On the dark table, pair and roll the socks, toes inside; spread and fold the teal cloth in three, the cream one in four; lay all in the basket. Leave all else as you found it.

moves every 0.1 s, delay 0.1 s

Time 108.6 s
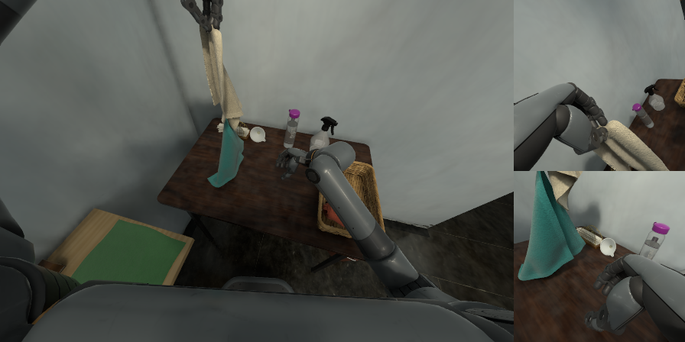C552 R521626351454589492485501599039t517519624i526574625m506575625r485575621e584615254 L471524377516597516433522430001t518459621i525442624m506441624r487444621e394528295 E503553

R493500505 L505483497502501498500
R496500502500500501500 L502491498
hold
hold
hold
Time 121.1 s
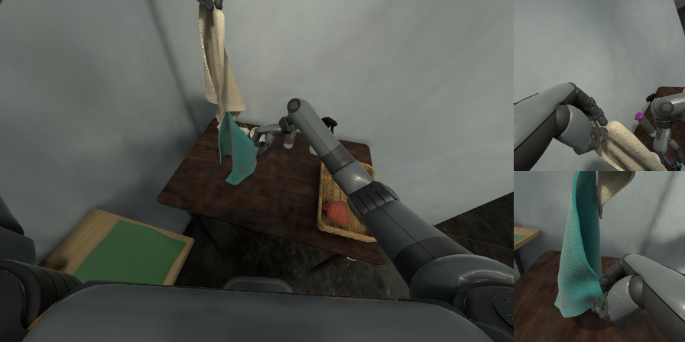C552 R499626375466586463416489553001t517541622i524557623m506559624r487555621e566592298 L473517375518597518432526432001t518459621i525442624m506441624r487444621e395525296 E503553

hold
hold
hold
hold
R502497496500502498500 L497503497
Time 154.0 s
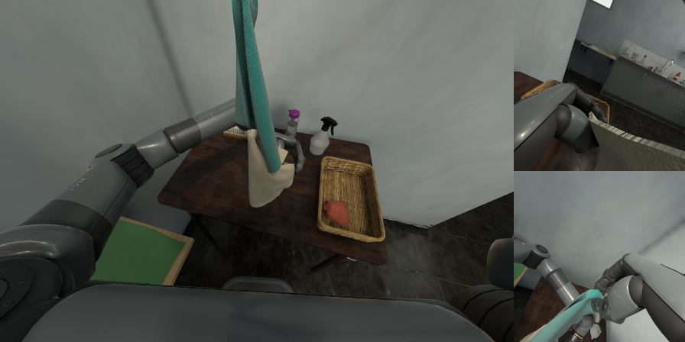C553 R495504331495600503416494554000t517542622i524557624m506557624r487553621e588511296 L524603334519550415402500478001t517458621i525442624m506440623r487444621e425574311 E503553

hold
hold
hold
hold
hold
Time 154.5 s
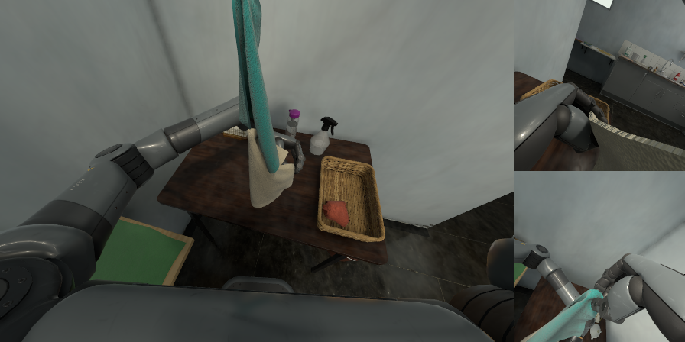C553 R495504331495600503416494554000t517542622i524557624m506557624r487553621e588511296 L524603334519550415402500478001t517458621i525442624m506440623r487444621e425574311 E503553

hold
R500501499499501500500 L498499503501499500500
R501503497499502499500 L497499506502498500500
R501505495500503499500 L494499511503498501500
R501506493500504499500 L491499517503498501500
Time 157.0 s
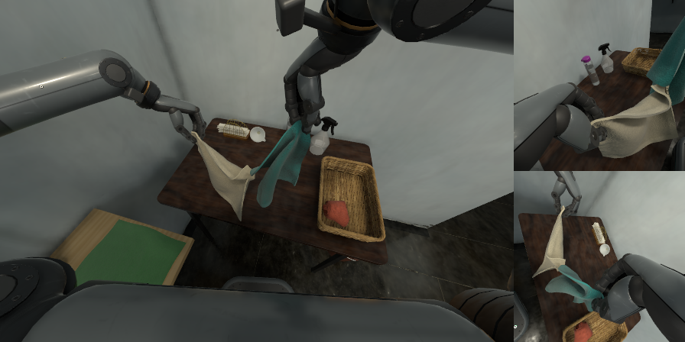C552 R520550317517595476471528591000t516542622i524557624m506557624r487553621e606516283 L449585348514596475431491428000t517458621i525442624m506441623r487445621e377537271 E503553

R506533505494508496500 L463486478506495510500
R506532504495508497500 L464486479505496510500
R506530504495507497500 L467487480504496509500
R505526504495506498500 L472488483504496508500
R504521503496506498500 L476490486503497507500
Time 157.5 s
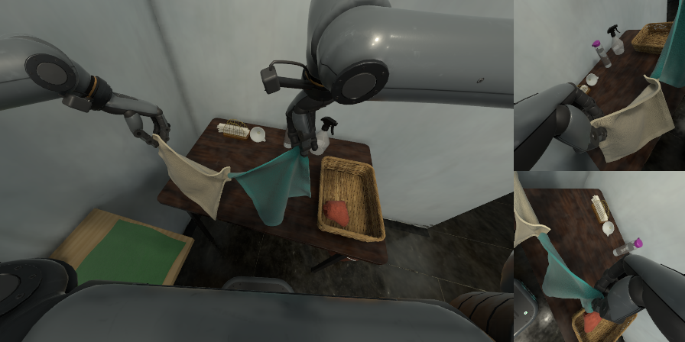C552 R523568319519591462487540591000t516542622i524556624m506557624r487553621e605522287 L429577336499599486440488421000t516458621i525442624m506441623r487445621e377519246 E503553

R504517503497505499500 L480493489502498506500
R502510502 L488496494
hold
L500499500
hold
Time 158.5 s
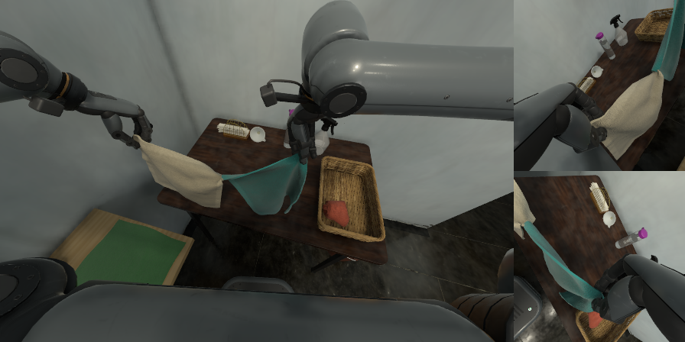C552 R524574320517589458492544590000t516542622i524556624m506557624r487553621e605525288 L422574332492599489443486419000t516458621i525442624m506441623r487445621e381513236 E503553

hold
hold
hold
hold
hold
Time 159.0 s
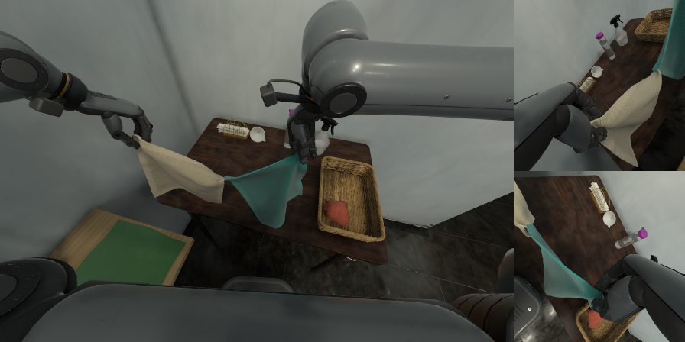C552 R524574320517589458492544590000t516542622i524556624m506557624r487553621e605525288 L422574332492599489443486419000t516458621i525442624m506441623r487445621e381513236 E503553

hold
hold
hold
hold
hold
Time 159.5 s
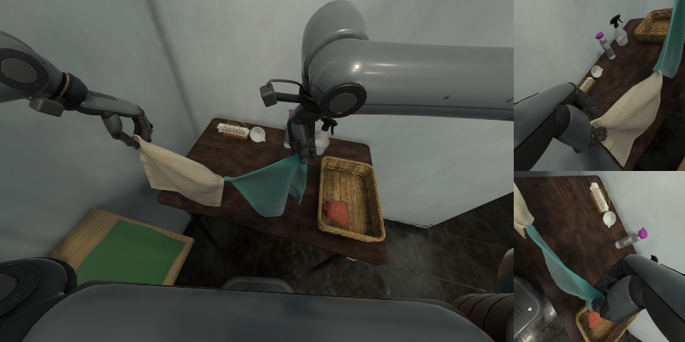C552 R524574320517589458492544590000t516542622i524556624m506557624r487553621e605525288 L422574332492599489443486419000t516458621i525442624m506441623r487445621e381513236 E503553

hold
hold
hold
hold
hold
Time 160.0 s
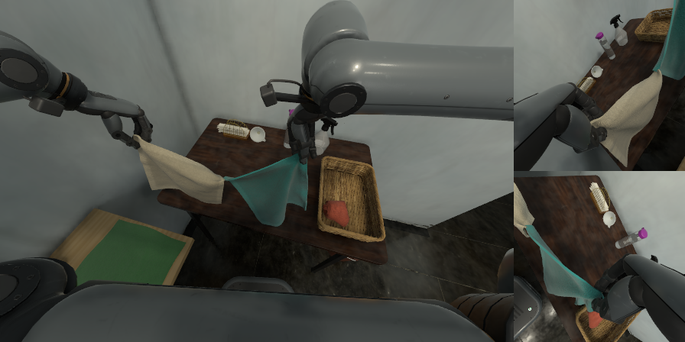C552 R524574320517589458492544590000t516542622i524556624m506557624r487553621e605525288 L422574332492599489443486419000t516458621i525442624m506441623r487445621e381513236 E503553

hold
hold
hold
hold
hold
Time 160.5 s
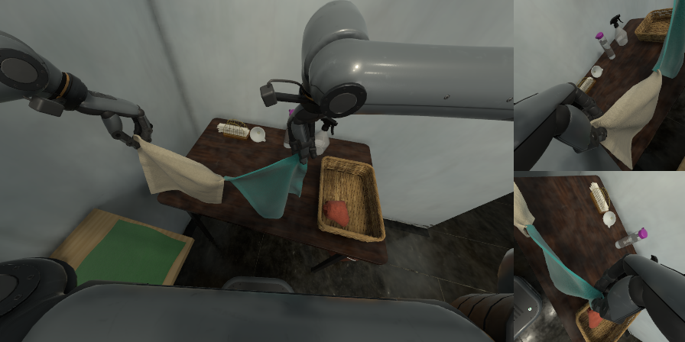C552 R524574320517589458492544590000t516542622i524556624m506557624r487553621e605525288 L422574332492599489443486419000t516458621i525442624m506441623r487445621e381513236 E503553

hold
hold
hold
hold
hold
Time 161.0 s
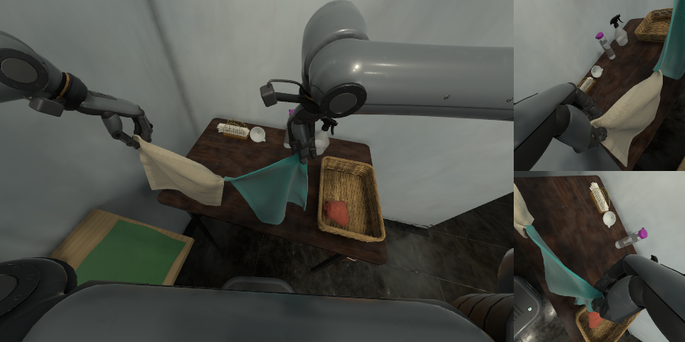C552 R524574320517589458492544590000t516542622i524556624m506557624r487553621e605525288 L422574332492599489443486419000t516458621i525442624m506441623r487445621e381513236 E503553

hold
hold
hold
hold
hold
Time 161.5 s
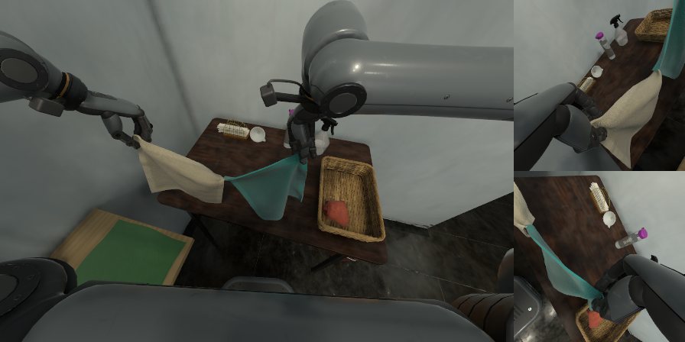C552 R524574320517589458492544590000t516542622i524556624m506557624r487553621e605525288 L422574332492599489443486419000t516458621i525442624m506441623r487445621e381513236 E503553

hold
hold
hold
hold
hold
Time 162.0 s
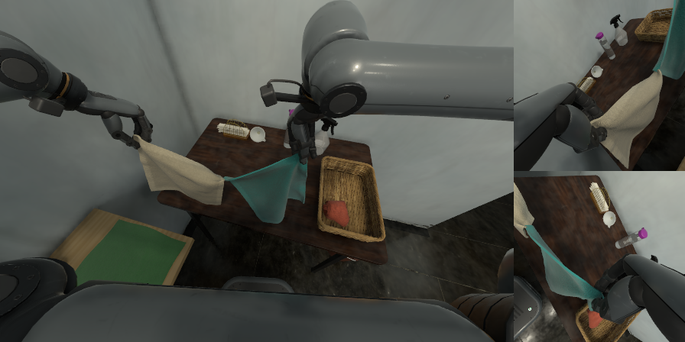C552 R524574320517589458492544590000t516542622i524556624m506557624r487553621e605525288 L422574332492599489443486419000t516458621i525442624m506441623r487445621e381513236 E503553

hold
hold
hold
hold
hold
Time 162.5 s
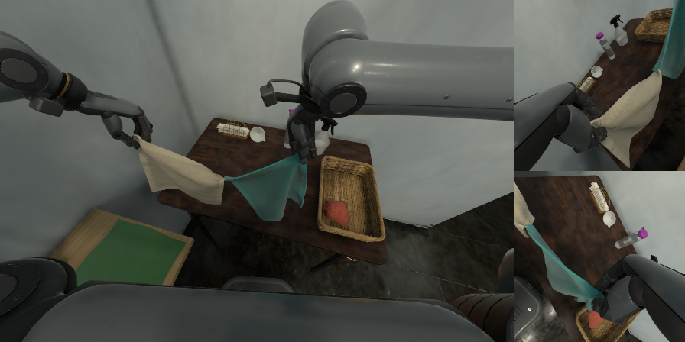C552 R524574320517589458492544590000t516542622i524556624m506557624r487553621e605525288 L422574332492599489443486419000t516458621i525442624m506441623r487445621e381513236 E503553

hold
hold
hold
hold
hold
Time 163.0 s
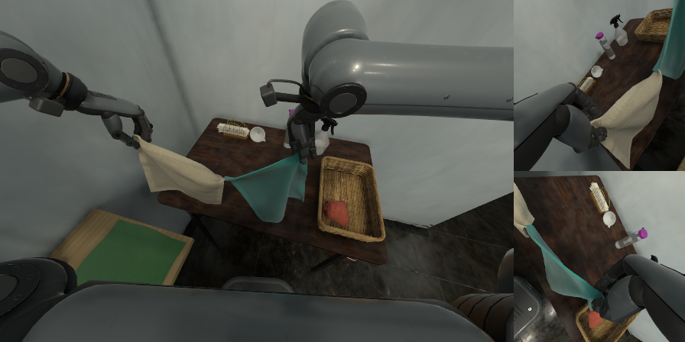C552 R524574320517589458492544590000t516542622i524556624m506557624r487553621e605525288 L422574332492599489443486419000t516458621i525442624m506441623r487445621e381513236 E503553

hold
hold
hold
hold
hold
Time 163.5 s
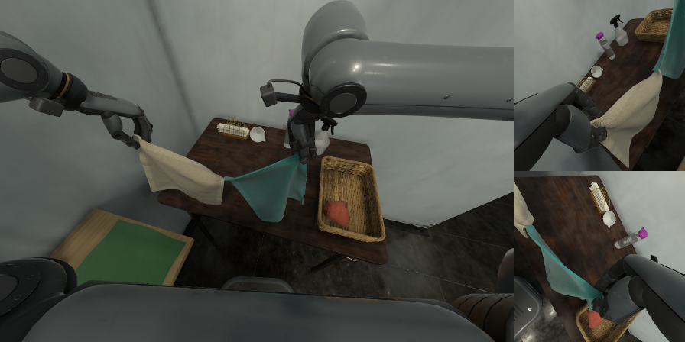C552 R524574320517589458492544590000t516542622i524556624m506557624r487553621e605525288 L422574332492599489443486419000t516458621i525442624m506441623r487445621e381513236 E503553

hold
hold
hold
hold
R501502498500500499500 L499502499
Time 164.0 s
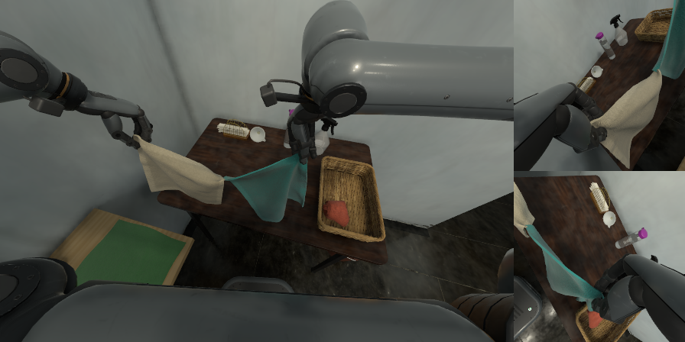C552 R524574320517589458492544590000t516542622i524556624m506557624r487553621e605525288 L422574332492599489443486419000t516458621i525442624m506441623r487445621e381513236 E503553

R502504497 L497504497
R503507494499500499500 L496507495
R504510491 L495510493
R505513490499499499500 L493513491
R506513489 L492513491
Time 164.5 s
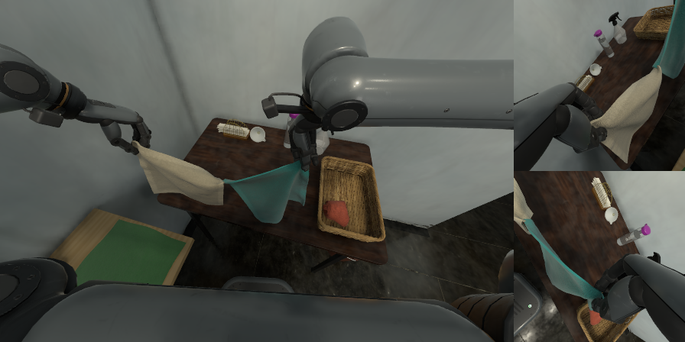C552 R526578316519588457492545589000t516542622i524556624m506557624r487553621e607527287 L420579329492599489443486419000t516458621i525442624m506441623r487445621e383512233 E503553

R504511491499500499500e504500496 L493511493
R503508495 L496508496
R500508497500498498500e502521507 L497507498
R499508496e500556516 L497507499500499500500
R503509500500501500500e499571512 L497509502e500499500
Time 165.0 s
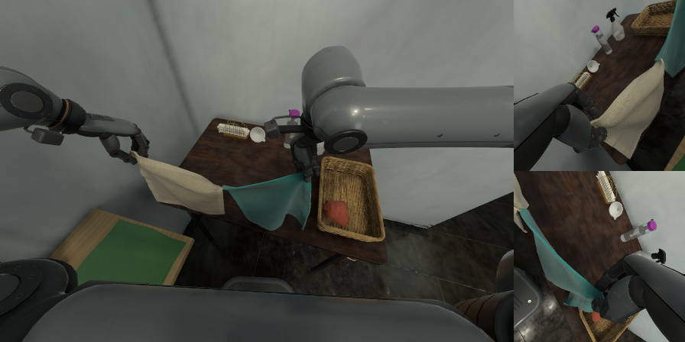C552 R527584313522588457492546589000t516542622i524556624m506557624r487553621e608539290 L417584327493599489443486419000t516458621i525442624m506441623r487445621e384511231 E503553

R507515506500502501500e502547501 L498516509501498500500e494506510
R506523512502502500500 L500523518502496499500
R504528520504502500500e503502495 L502528529502495499500
R504530528505503500500 L503531537502494499500
R505531534507505500500 L505531541503493498500
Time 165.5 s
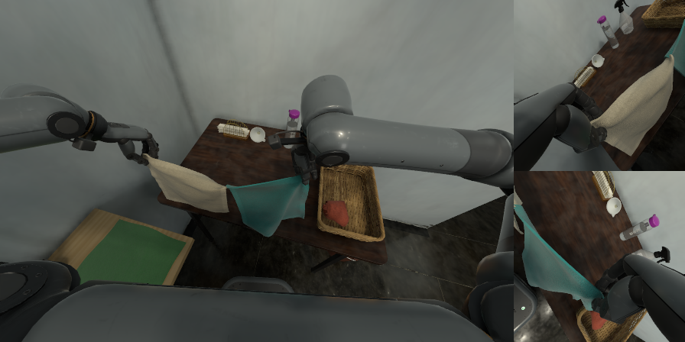C552 R530595320520589460495542591000t516542622i524556624m506557624r487553621e609551289 L417595337494599490448488415000t516458621i525442624m506440623r487445621e380515240 E503553

R505532536507506500500 L506531542503493499500
R505532537508507500500 L507531541503493499500
R505532537509507500500 L506531541503493499500
R505531538509507500500m500498499 L505531542503493499500
R505531538509507500500 L505531542504493499500
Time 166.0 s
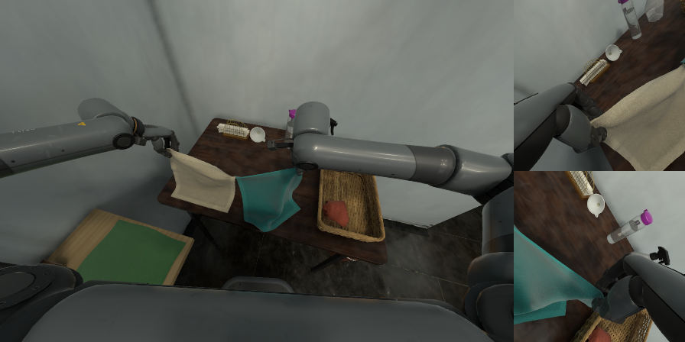C552 R532614342516594471508528596000t516542622i524556624m506558624r487553621e605561291 L421615362498600494460493409000t516458621i525442624m506440623r487445621e374541265 E503553

R505531538509508499500 L505532542504493499500
R505531537508508499500 L506531541503493499500
R505532537508507499500 L505531541503493500500
R505531535509507499500 L505531538503493500500
R504529528508506499500 L504529531503494500500
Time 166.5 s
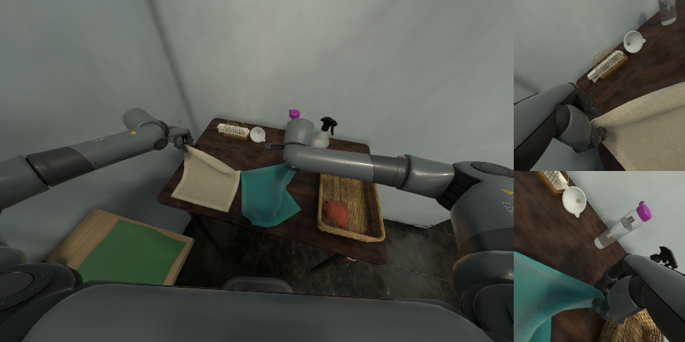C553 R535630361515597481521515597000t516542622i524556624m506558624r487553621e600568294 L423631382500600498471498404000t516458621i525442624m506440623r487445621e379559278 E503553

R503527520506505499500 L503527522502495500500
R502525511505504499500 L501525513502496500500
R501523504504502499500 L500523506
R500523501503502500500 L499523501501498500500e505509502
R500521499503501500500 L499521499e504508501
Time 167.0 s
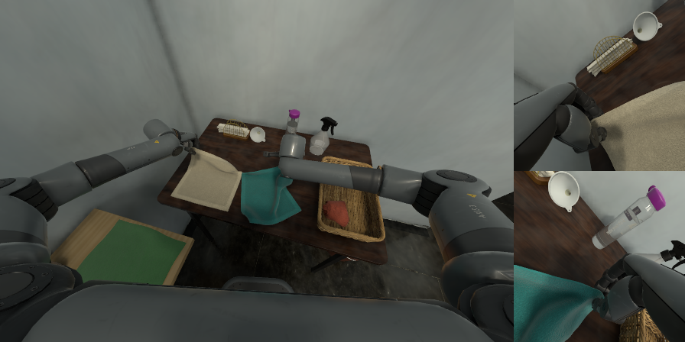C552 R536644369516598489528506596000t516542622i524556624m506558624r487553621e594576296 L424645391500600500477500403000t516458621i525442624m506440623r487445621e387571286 E503553

R500517498502501500500 L499517499500498500500
R500512499501501500500 L500512499
R500506499 L500506500
R500501499501500500500
hold
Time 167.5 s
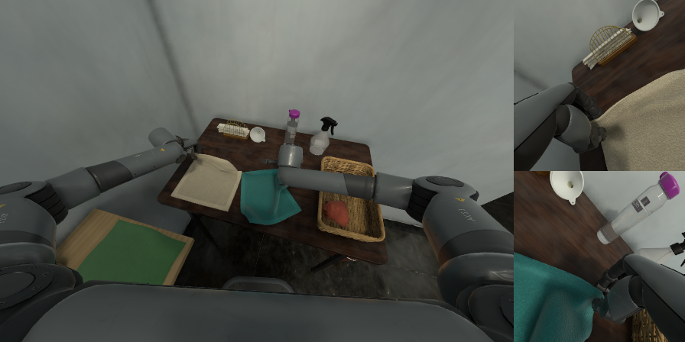C553 R536651369516598492530504595000t516542622i524556624m506558624r487553621e592580294 L424652390500600500479500402000t516458621i525442624m506440623r487445621e389575287 E503553

R500500500
R500499500 L500498499
R500495498499499500500 L499494497500501500500
R500489495 L499489494
R499481491498498501500e509488500 L498482489499502500500
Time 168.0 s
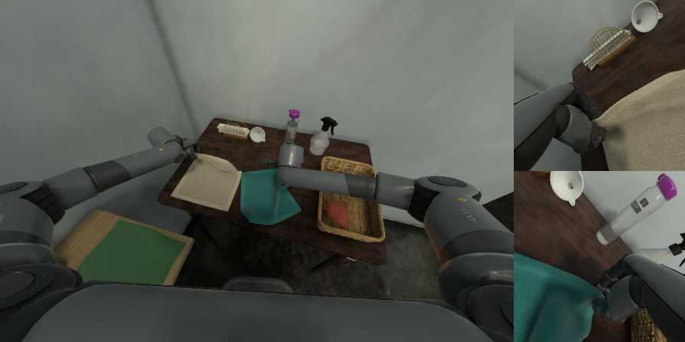C553 R536650368516598491529504596000t516542622i524556624m506558624r487553621e592580294 L424650389500600500478500402000t516458621i525442624m506440623r487445621e389574286 E503553

R499474487496497501500 L497474484499504500500
R499465483495496501500 L497465480499505500500
R498460480494495501500 L497460477498505501500
R498459479494494501500 L496458476498506501500
R498459478493494501500e513478497 L496459475497506500500
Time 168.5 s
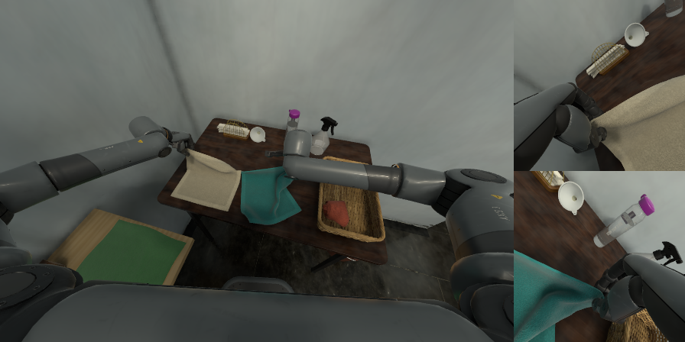C552 R535632359514598485521512597000t516542622i524556624m506558624r487553621e599572293 L422633379499600498471498404000t516458621i525442624m506440623r487445621e380563279 E503553

R498461477493495501500 L496461473497505500500
R498462476493495501500 L496462471498506501500
R497463474493495501500 L496463469498506501500
R497464473493495501500 L496464469497506501500
R497466472493495500500 L495466468497506501500
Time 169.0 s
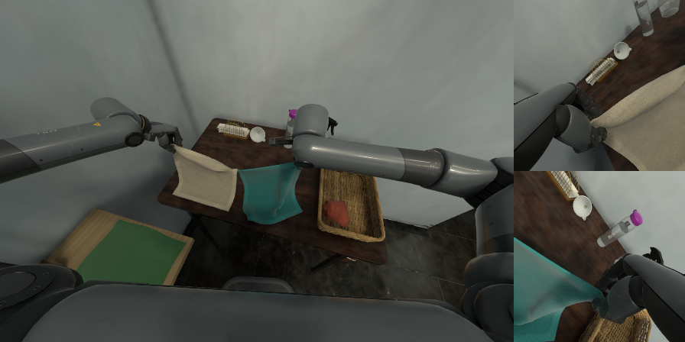C552 R534611345514596475511524596000t516542622i524556624m506557624r487553621e605562291 L420612364497600495461494408000t516458621i525442624m506440623r487445621e374544266 E503553

R497467471493495500500 L495467466497506500500
R496467470493495500500e505481498 L495467465497506500500
R496467470493495500500 L495467465498506501500
R496468470493495500500 L495468465498506501500
R496468470493495500500 L496467466497505501500
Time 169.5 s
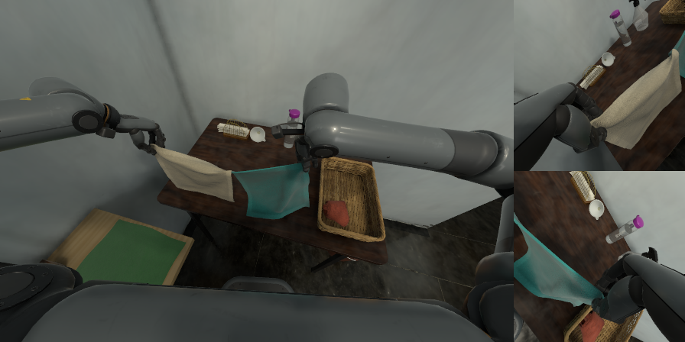C552 R532593328517592465501535594000t516542622i524556624m506557624r487553621e609553289 L417594345495600492451490413000t516458621i525442624m506441623r487445621e376522249 E503553

R496469471493495500500e502474498 L496468467497505501500e512479465
R497471473493495500500e501469497 L495471469498506501500
R496474476494496500500e502469495 L495474472498505500500
R497480481495497500500e500476496 L496480478498503500500
R499489491e499491499 L499489489499502500500
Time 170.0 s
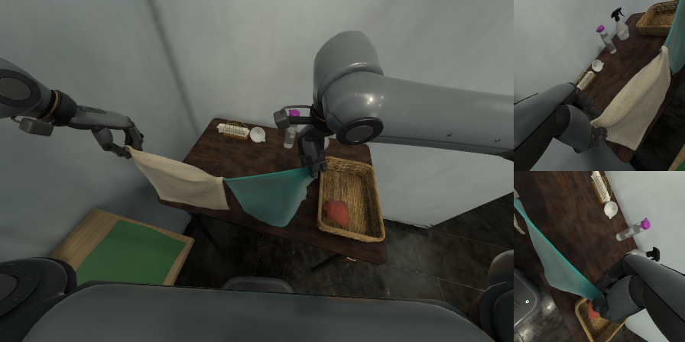C552 R530578313521588457493545589000t516542622i524556624m506557624r487553621e610539288 L415579328492599490444487418000t517458621i525442624m506441623r487445621e384511231 E503553

Re499497500
hold
hold
L499499500
hold
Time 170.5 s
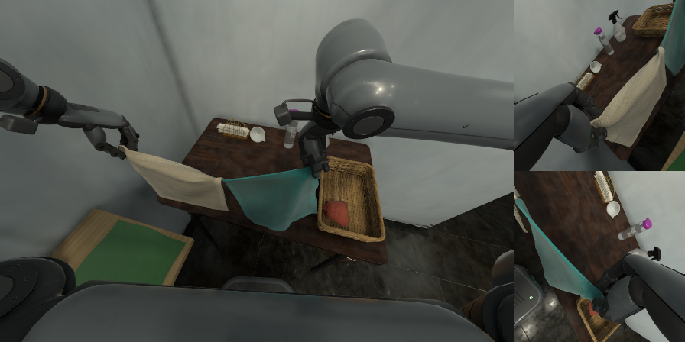C553 R530576312521587455493547588000t516542622i524556624m506557624r487553621e610536287 L415577326492599489443486419000t517458621i525442624m506441623r487445621e385510228 E503553

hold
R500500500
hold
hold
hold
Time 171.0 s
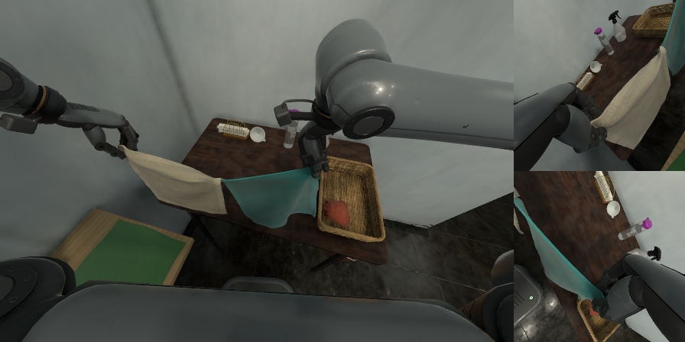C553 R530576312521587455493547588000t516542622i524556624m506557624r487553621e610536287 L414577326492599489443486419000t517458621i525442624m506441623r487445621e385511228 E503553

hold
hold
hold
hold
hold
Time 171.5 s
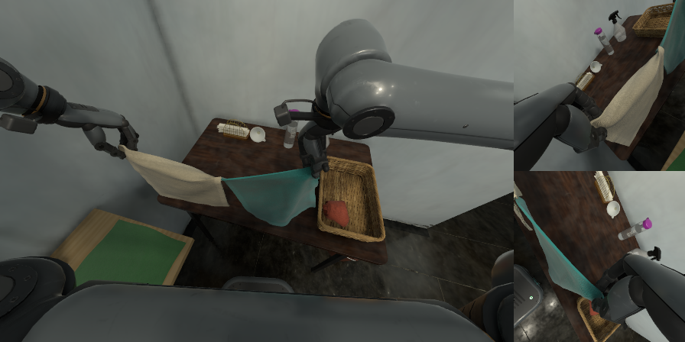C552 R530576312521587455493547588000t516542622i524556624m506557624r487553621e610536287 L414577326492599489443486419000t517458621i525442624m506441623r487445621e385511228 E503553

hold
hold
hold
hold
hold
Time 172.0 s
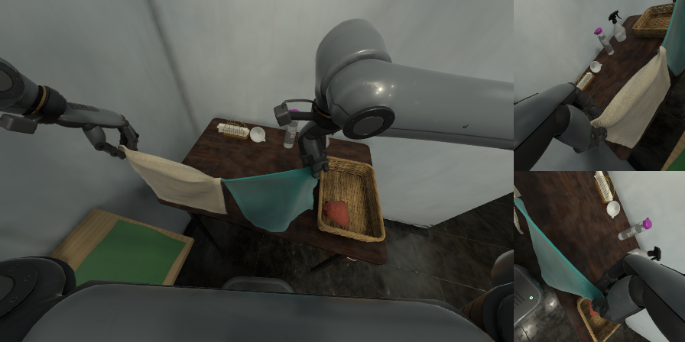C552 R530576312521587455493547588000t516542622i524556624m506557624r487553621e610536287 L414577326492599489443486419000t517458621i525442624m506441623r487445621e385511228 E503553

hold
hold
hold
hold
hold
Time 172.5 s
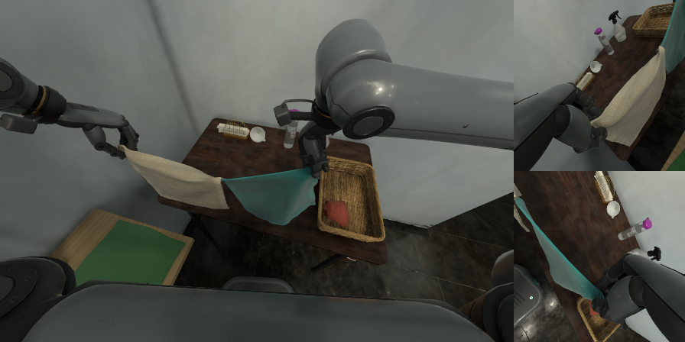C552 R530576312521587455493547588000t516542622i524556624m506557624r487553621e610536287 L414577326492599489443486419000t517458621i525442624m506441623r487445621e385511228 E503553

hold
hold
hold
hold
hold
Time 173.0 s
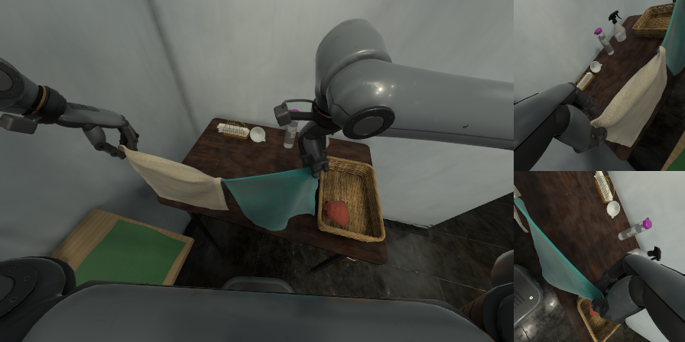C552 R530576312521587455493547588000t516542622i524556624m506557624r487553621e610536287 L414577326492599489443486419000t517458621i525442624m506441623r487445621e385511228 E503553

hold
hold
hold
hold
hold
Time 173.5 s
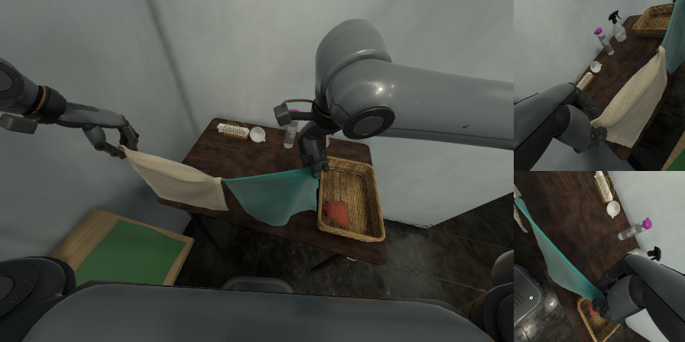C552 R530576312521587455493547588000t516542622i524556624m506557624r487553621e610536287 L414577326492599489443486419000t517458621i525442624m506441623r487445621e385511228 E503553

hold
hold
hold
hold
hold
